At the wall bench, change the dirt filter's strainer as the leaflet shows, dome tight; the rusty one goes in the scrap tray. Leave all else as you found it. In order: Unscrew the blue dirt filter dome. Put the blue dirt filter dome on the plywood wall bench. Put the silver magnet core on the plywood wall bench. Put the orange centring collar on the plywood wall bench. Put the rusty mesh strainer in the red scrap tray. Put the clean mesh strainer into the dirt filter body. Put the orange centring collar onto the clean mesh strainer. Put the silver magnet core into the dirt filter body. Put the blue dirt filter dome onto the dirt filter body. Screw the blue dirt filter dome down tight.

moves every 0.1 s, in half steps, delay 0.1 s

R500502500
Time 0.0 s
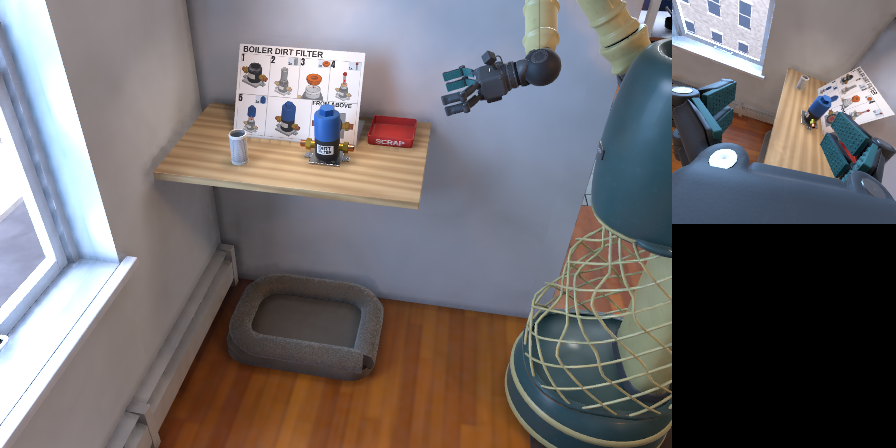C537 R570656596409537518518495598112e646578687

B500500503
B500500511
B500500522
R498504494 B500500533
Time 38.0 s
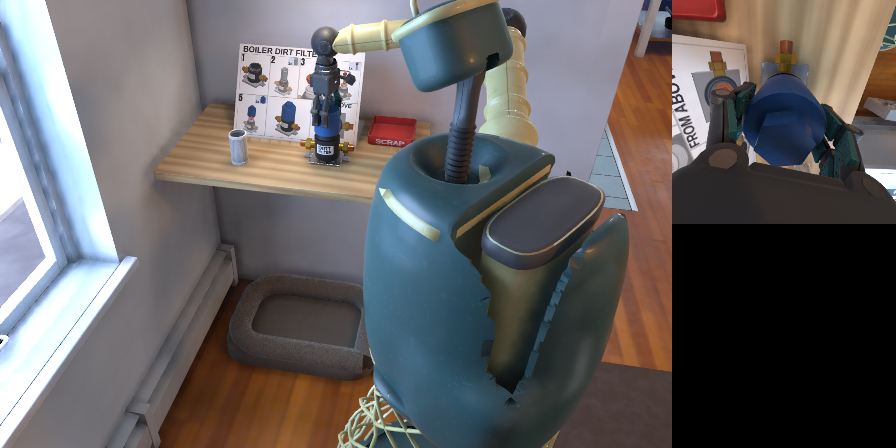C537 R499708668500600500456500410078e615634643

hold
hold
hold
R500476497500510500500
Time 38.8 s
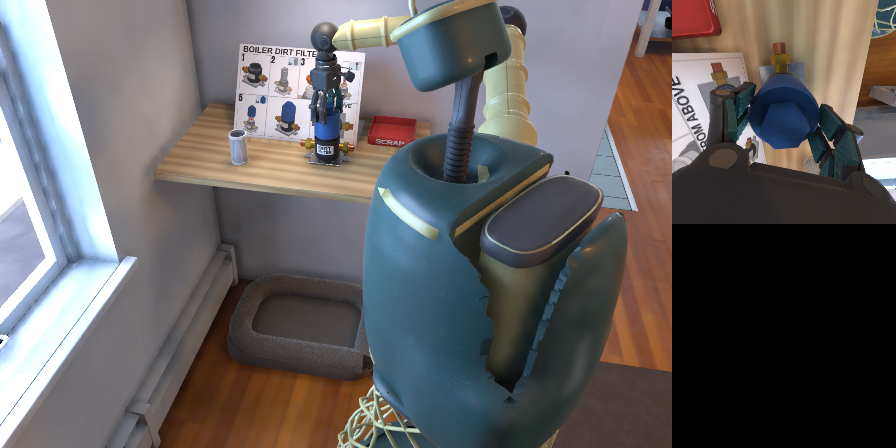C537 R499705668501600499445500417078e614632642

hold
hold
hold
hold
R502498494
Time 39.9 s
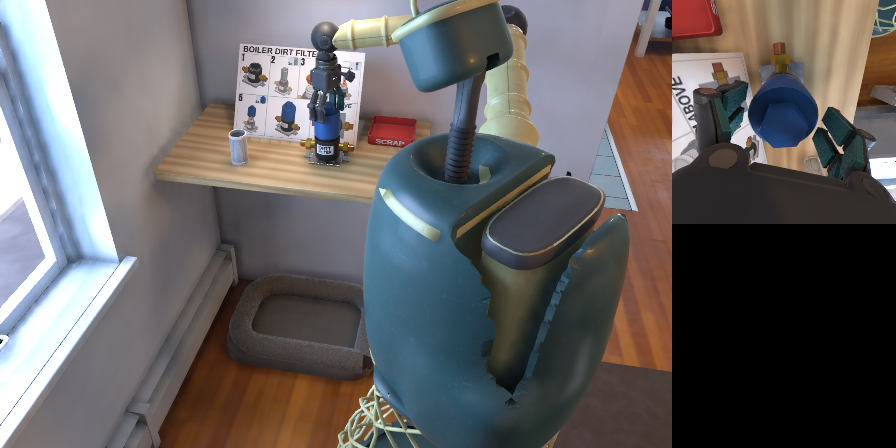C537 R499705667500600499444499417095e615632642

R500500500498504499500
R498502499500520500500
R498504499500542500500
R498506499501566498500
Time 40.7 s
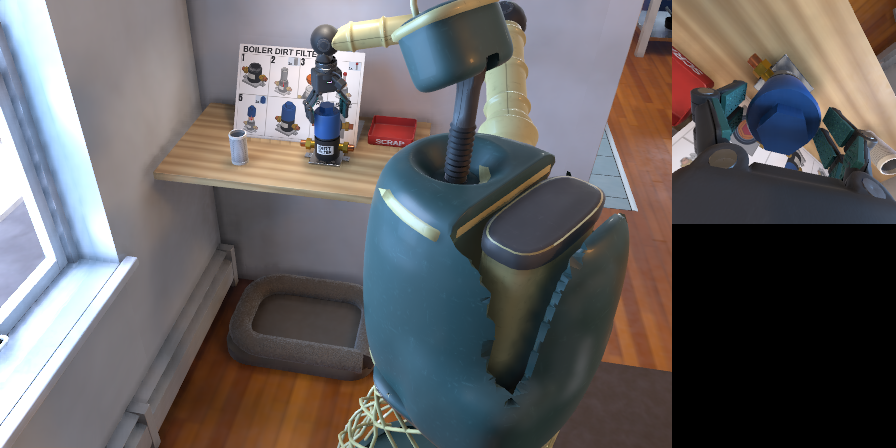C537 R499707667500600499401500485095e613628641

R498508499500594500500
R500508500500592500500
R500508500500586500500
R498506499500566500500
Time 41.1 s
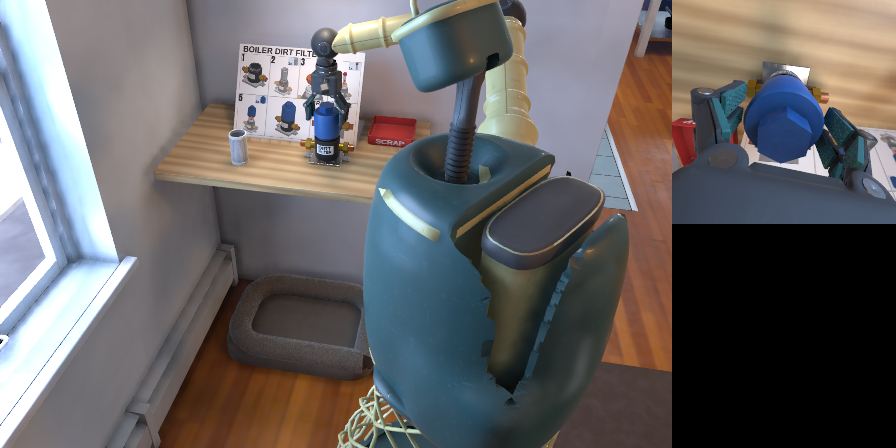C537 R499710668500600499418500557095e612625640

R498504499501544498500
R498500499501524498500
R498500499500510500460
R501500498500502500460
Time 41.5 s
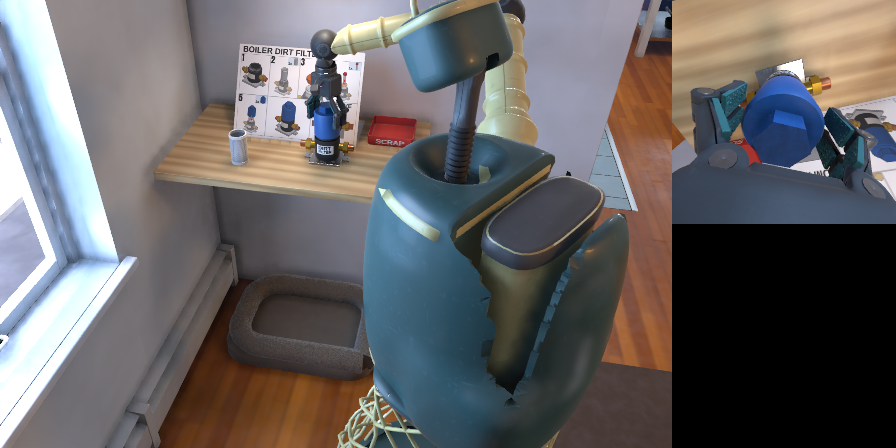C537 R498710668500600499428500569095e611623639

R501500498500500500460
R500498500500500500460
R500500500500500500490
R500500500500500500490
R498500499500500500490
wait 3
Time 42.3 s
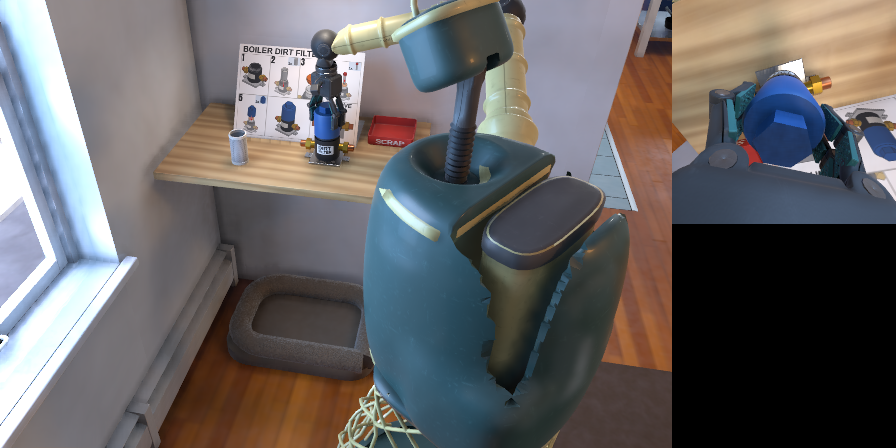C537 R499710668500600499428501570078e611623639

hold
R500498500500458500500
R500498500500416500500
R500498500500402500500
R498498499499402502500
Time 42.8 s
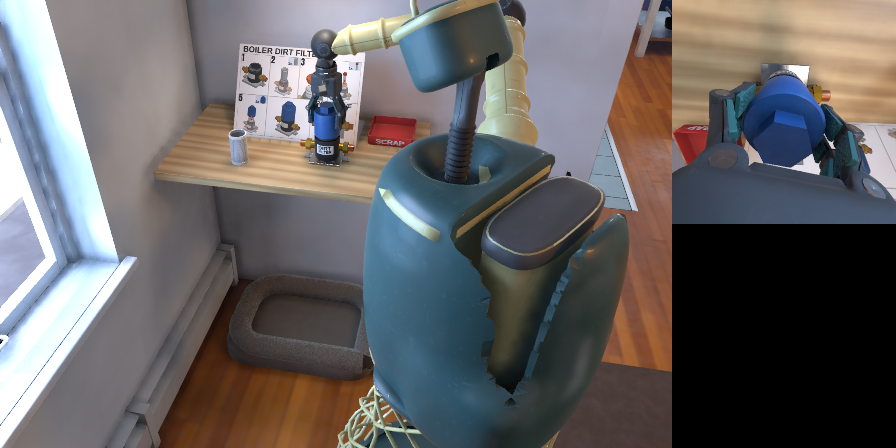C537 R499710668500600499402500518078e612626641

R498498499499400502500
R498498499502400501500
R498498499502400501500
R498496499500400500500
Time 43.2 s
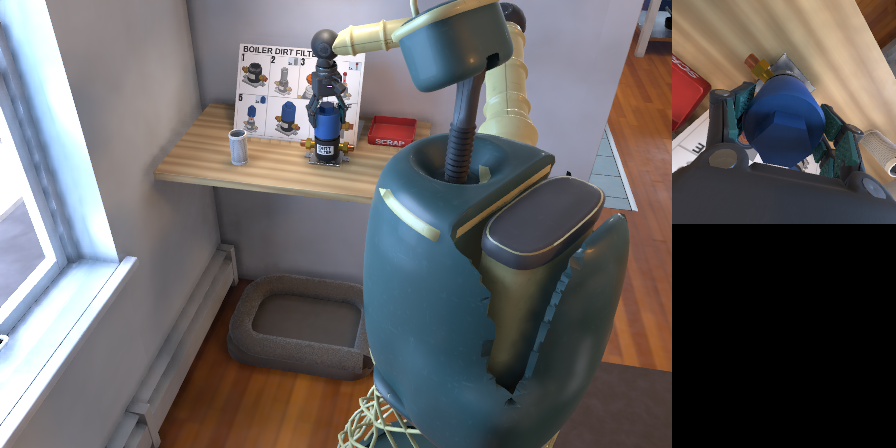C537 R499710668500600500416500445078e614631642

R498496499500400500500
R498496499499408502500
R500492497499442502500
R500486497
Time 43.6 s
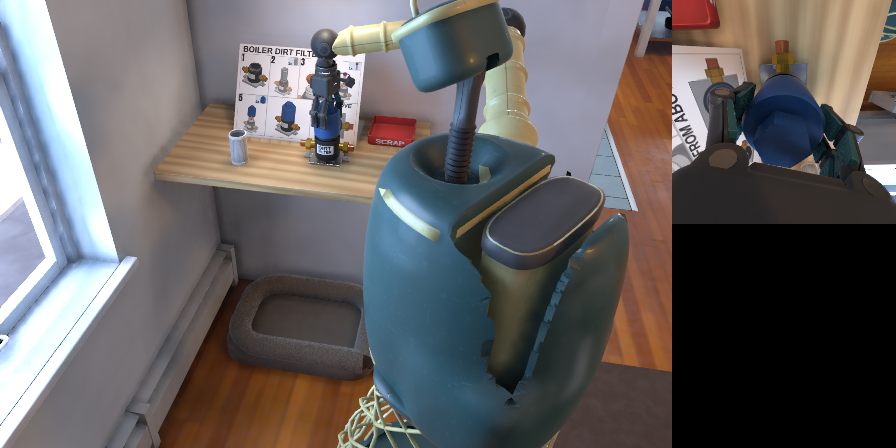C537 R499709668500600499456499410078e614634643

hold
hold
R500496500
hold
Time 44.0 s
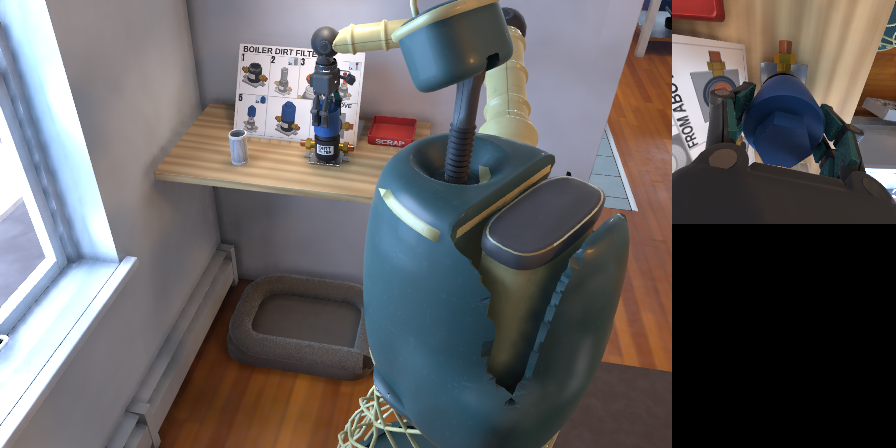C537 R499708668500600499456499410078e615633643

hold
hold
R497500497
hold
hold
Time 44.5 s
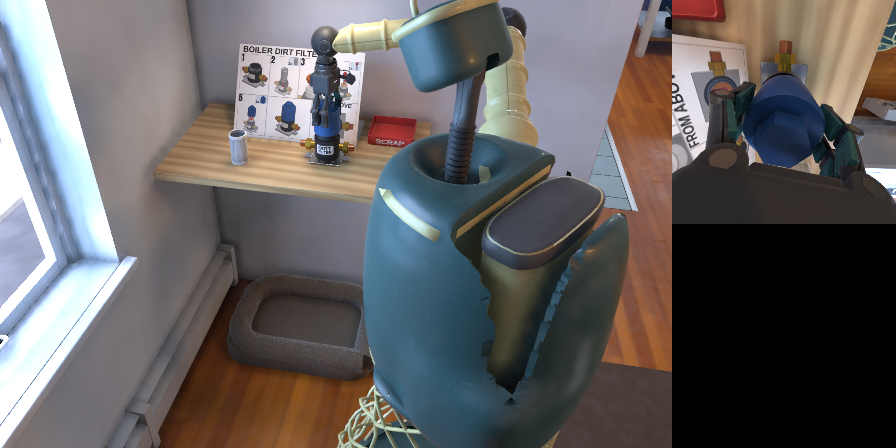C537 R498708668500600499456499410078e614633643

hold
R501476498
R500450500
R498426499
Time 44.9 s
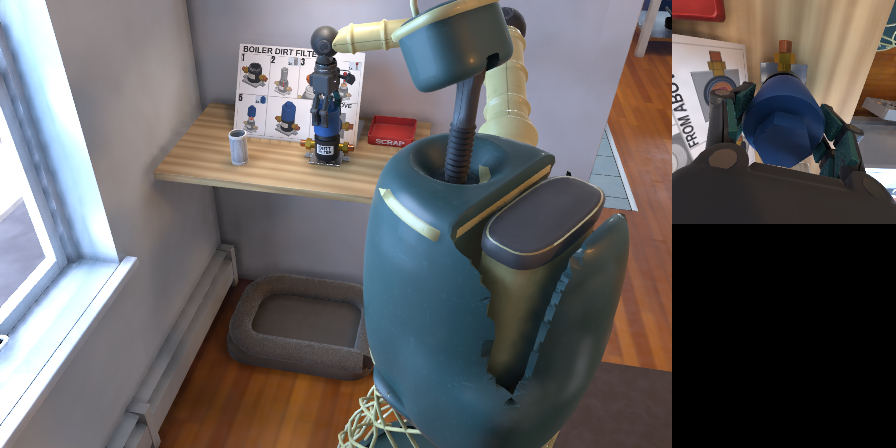C537 R499705668500600499456499410078e615632642

R502420494501504498500
R518430487501524498500
R540450473500548500500
R560480461500570500500
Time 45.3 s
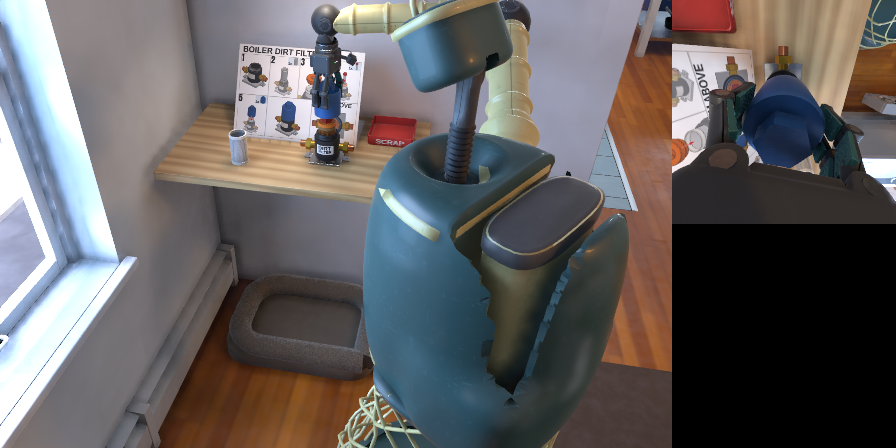C537 R501690666500600500445500416078e620627639

R573506453500586500500
R578524450498594499500
R578528447498596499500
R577530449498596499500
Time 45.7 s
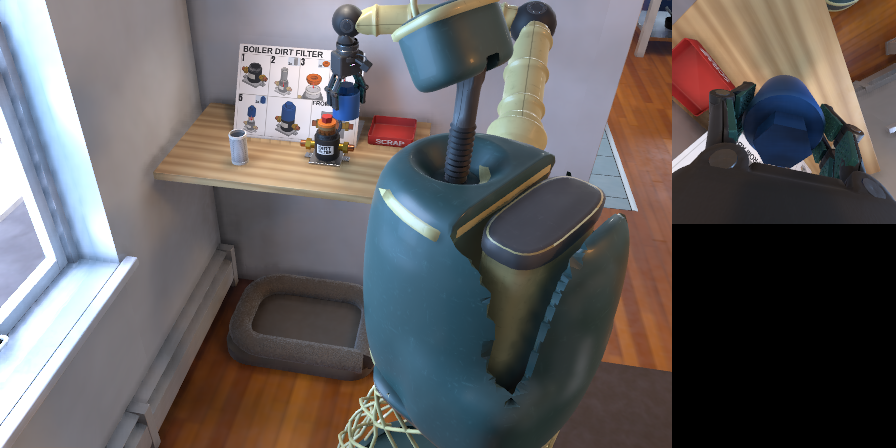C537 R517692656499600500406499467078e638629635

R577532449498594499500
R576540450498590499500
R570550454498584499500e572558481
R560560461498572499500
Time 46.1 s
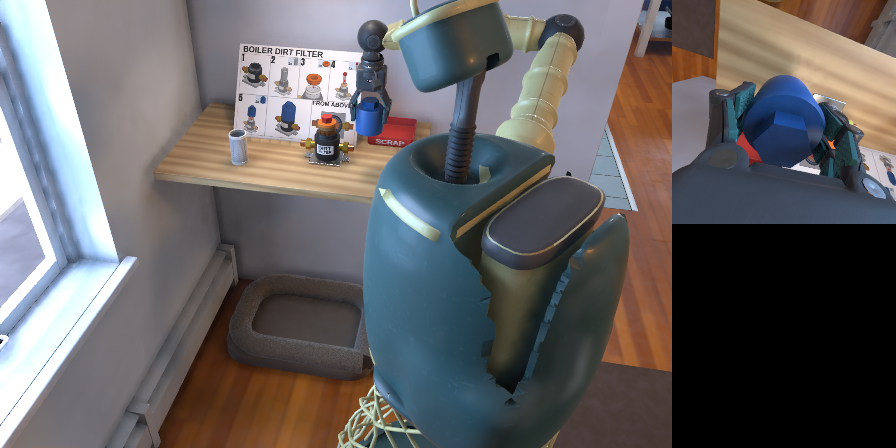C537 R534700645499600500406499535078e655639630

R546568468498558499500
R532570477498542499500
R521570483498526499500
R510558490500514500500
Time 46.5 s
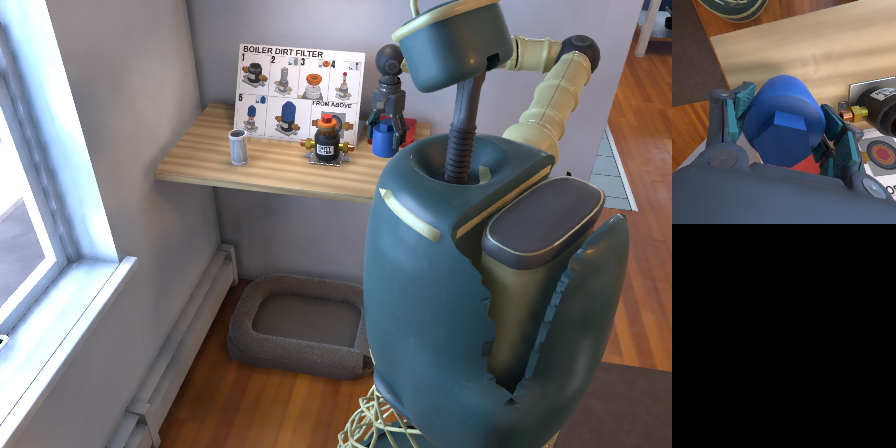C537 R543717639500600499428500569078e662649628

R504544495500506500500
R501524498
R500510497
hold
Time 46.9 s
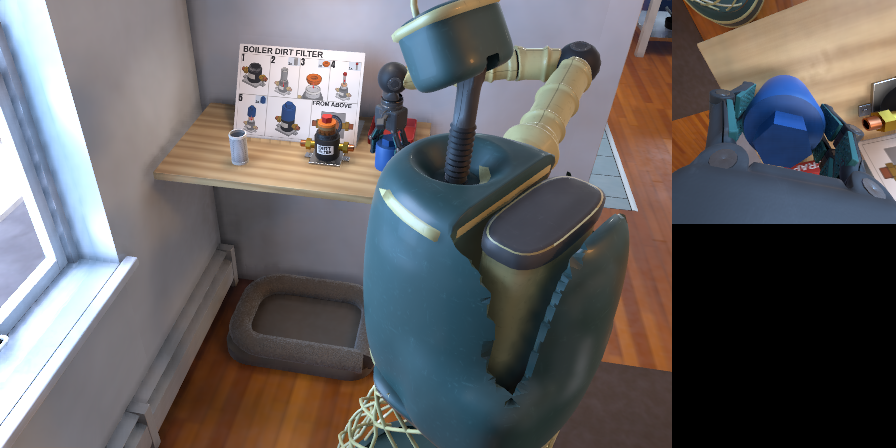C537 R544723639500600499430500571078e663651628

hold
hold
R500516500501502498500
R500532500
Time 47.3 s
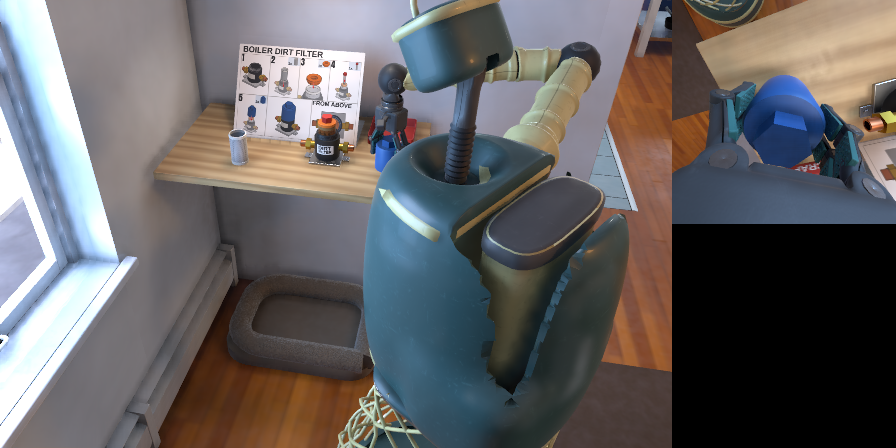C537 R544725639500600499430500572078e662651629

R499538502
R499534502
R500522500
R500510497502500501533
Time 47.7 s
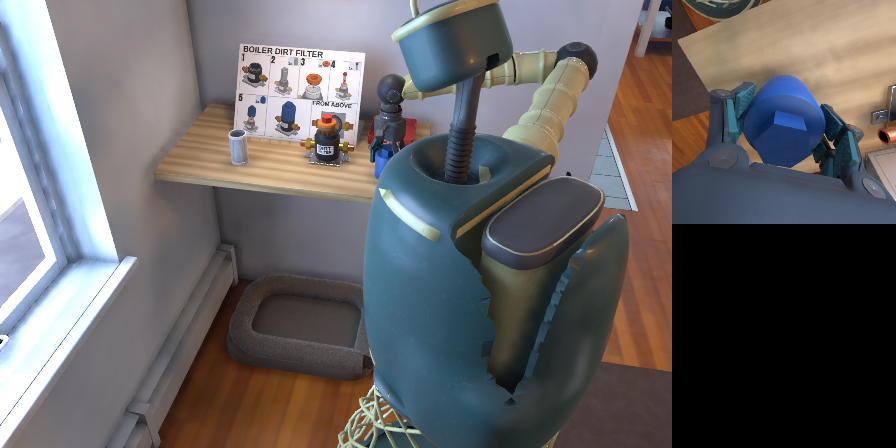C537 R544732639500600500431500572078e661652630

hold
R498502499500500500500
hold
hold
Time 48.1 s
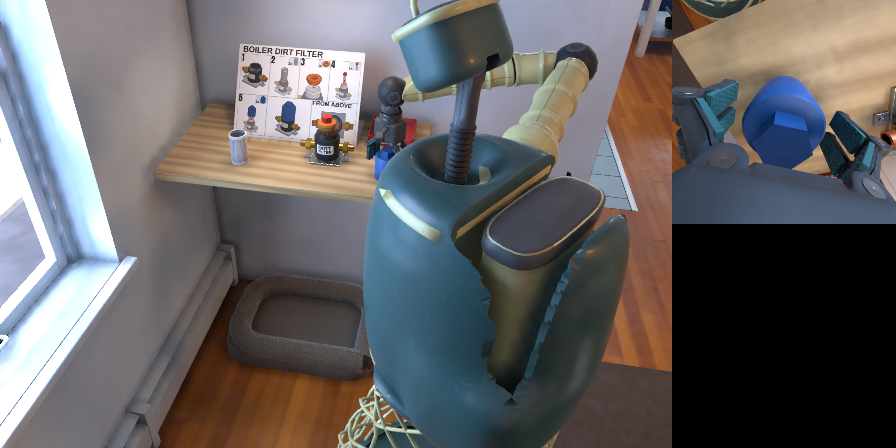C537 R544733639500600500431500572111e661652630

hold
hold
hold
R501474498
R501448498
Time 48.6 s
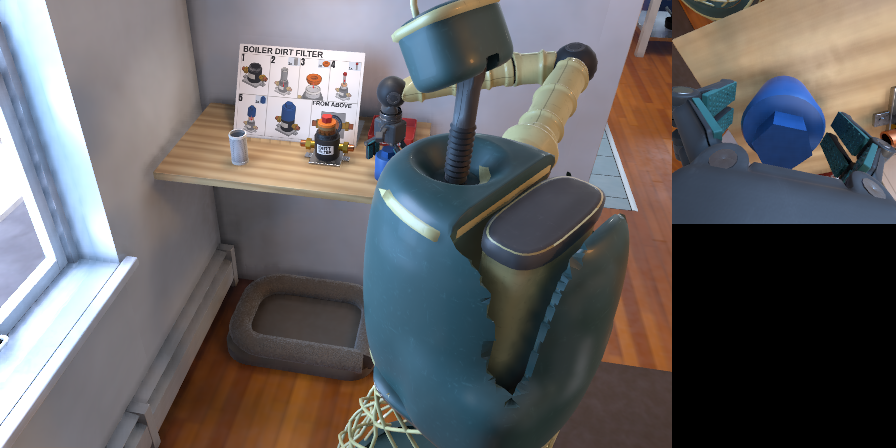C537 R544729639500600500431500572111e662652629

R498426499
R494416501502504501500
R478424511509522508500
R463442521519542515500
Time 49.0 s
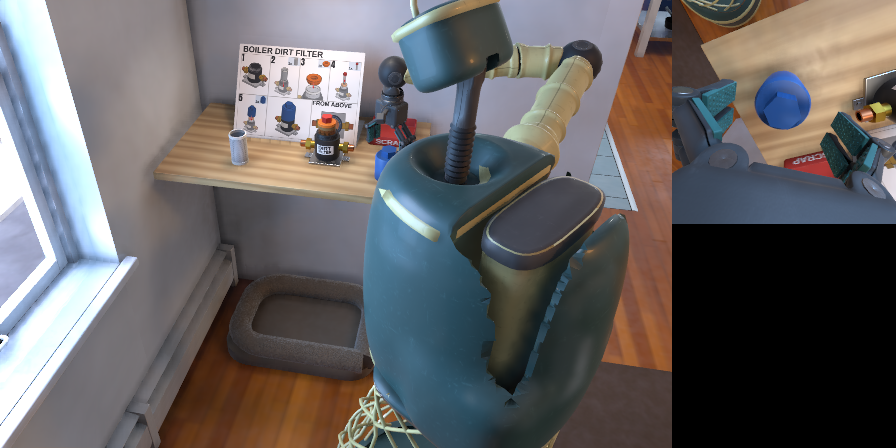C537 R541713641496600505439493579112e663649628

R453458527521550522500
R450466527520552526500e490490502
R452472528517554529500e492496504
R452474528515552532460
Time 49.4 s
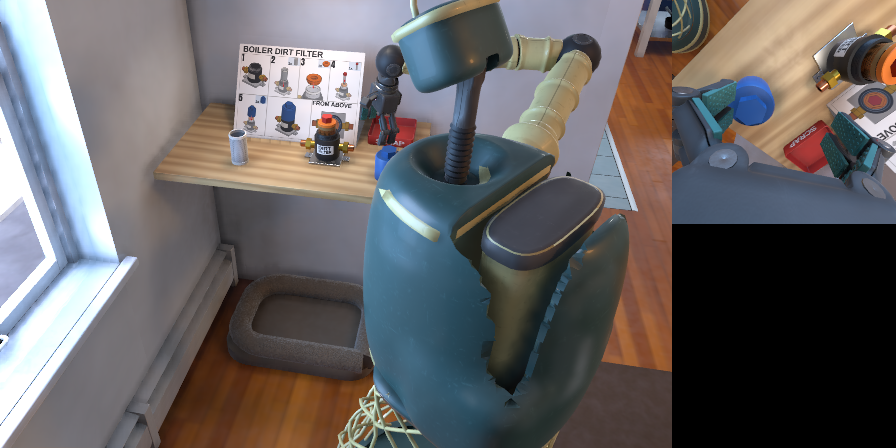C537 R532707646484597521473475593112e661645628

R450476527511550537500
R452478525509548540500
R452478525506546543500
R452478528505546545500
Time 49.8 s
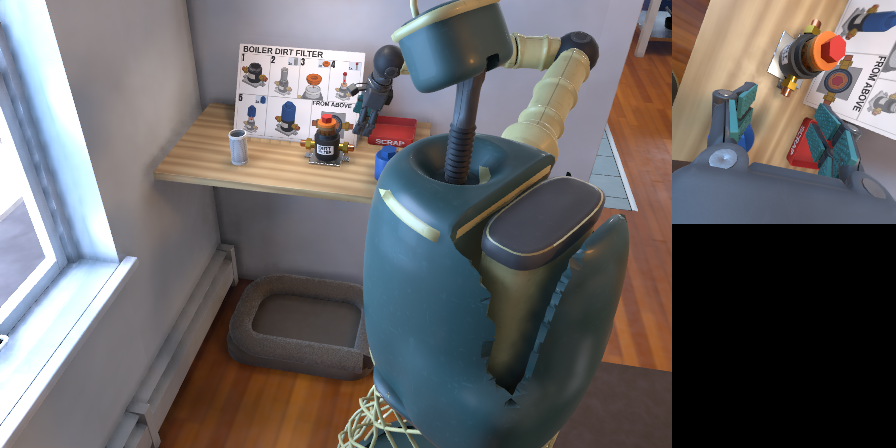C537 R522702652468588535517468593072e659644629

R452478528501544547500
R452478525498542550500
R454478525496538550500
R457480525494532549500
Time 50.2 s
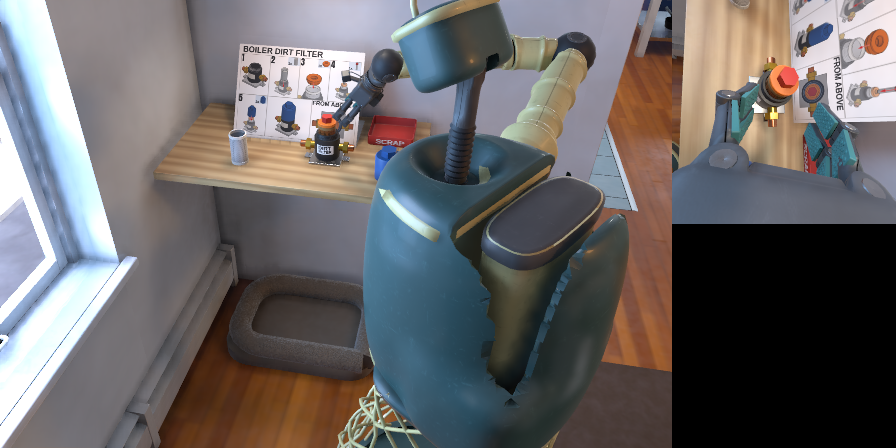C537 R510696659451573548557486581072e658645630

R465486518494524539500
R476490511495516529500
R488494506499508517500
R496498502499504507500
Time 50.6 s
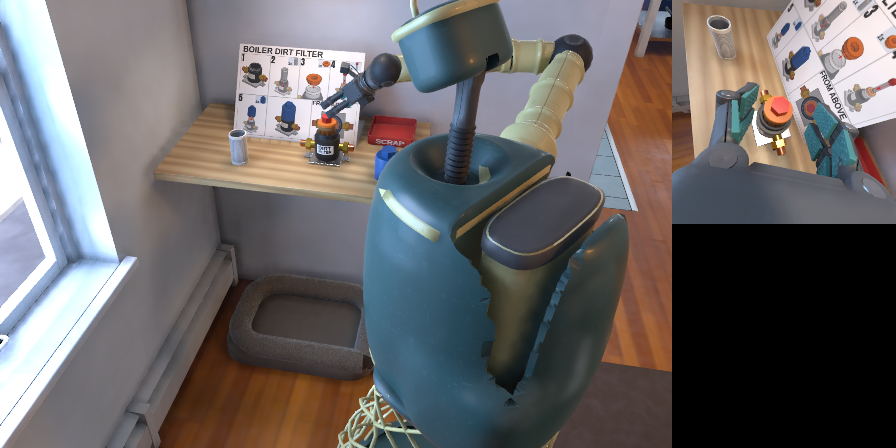C537 R506694661444565551567499574072e657648631

hold
hold
hold
hold
R492508507502500501477
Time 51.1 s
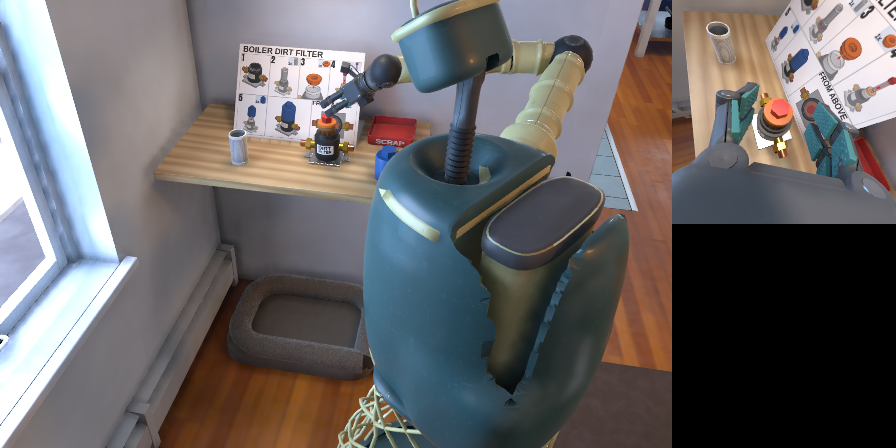C537 R506694661444565551567500574072e657648631

R482520513
R474530520
R471534523500498500500
R475528518
